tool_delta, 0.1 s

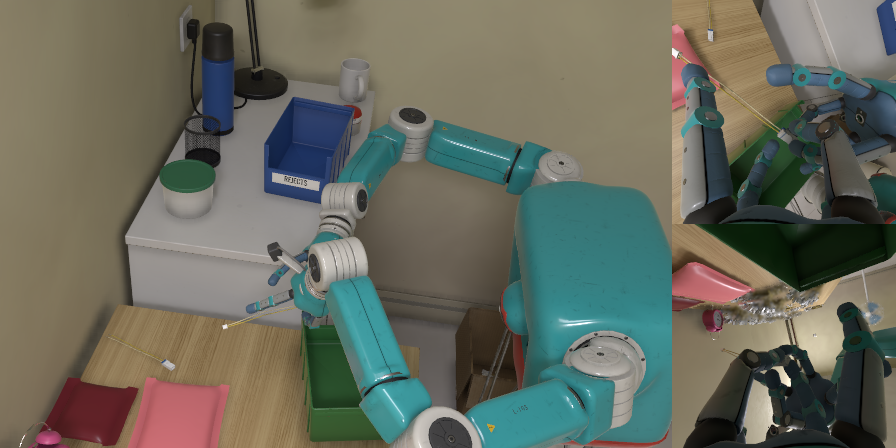R 37 875 960, -24 35 -91, 43 -80 -42, 4, tips 0 -9 123, 75 0 122, 0 9 123, -75 0 121. L 26 869 945, -18 84 50, -22 -53 81, 20, tips 0 17 123, 92 0 112, 0 -17 123, -90 0 114. Camera 1068, 5 59 80, 100 -9 0

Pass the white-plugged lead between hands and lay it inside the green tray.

R500500500500500500496t500509495i500500500m500488494r500500500 L503500482500500500501t500500500i502500498m500500500r494500494
